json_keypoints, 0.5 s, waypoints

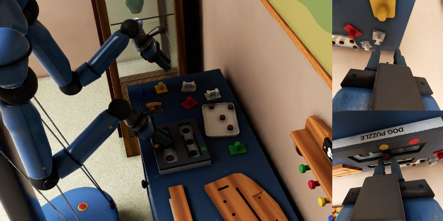R 480 -115 60, 63 0 -78, 0 100 0, 20. L 567 264 106, 57 -10 -82, 17 98 0, 37. Base. Camera 336 -1272 1198, 10 75 -65, 98 -20 -8
{"right": {"points": [405.2, -115.1, 153.9, 480.3, -135.0, 60.2, 480.3, -95.1, 60.2]}, "left": {"points": [499.4, 276.2, 204.6, 572.3, 292.3, 106.4, 562.4, 236.2, 106.4]}, "base": [0.0, 0.0, 0.000]}

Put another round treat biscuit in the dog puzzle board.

{"right": {"points": [407.2, -114.9, 135.3, 482.3, -142.2, 41.7, 482.3, -87.4, 41.7]}, "left": {"points": [499.6, 276.4, 204.4, 572.5, 292.4, 106.2, 562.6, 236.3, 106.2]}}
